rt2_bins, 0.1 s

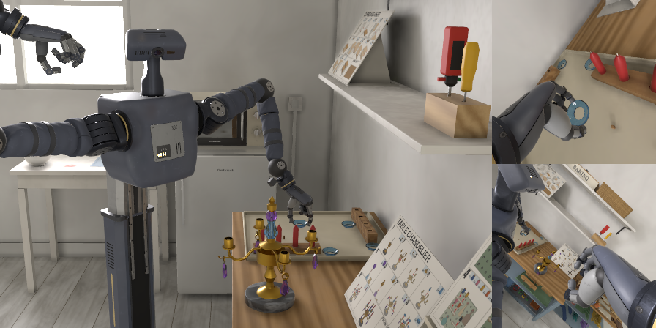R 219 -380 689, 17 29 -94, 47 81 34, 13, tips 18 27 107, 18 67 108, 6 43 74, -10 40 66, -22 39 60. L 265 511 72, 0 1 -100, -95 -31 0, 36, tips 15 -10 125, 15 -80 126, 6 -44 69, -10 -41 61, -22 -40 55. Base. Camera 1444 -1076 829, -65 71 -26, 73 68 1

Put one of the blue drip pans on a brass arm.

0 128 128 128 128 128 128 220 128 128 128 128 128 128 128 128 128 128 128 128 128 128 128 139 116 142 127 127 117 199 128 128 128 128 128 128 129 128 128 127 128 127 128 128 128 128 128 128
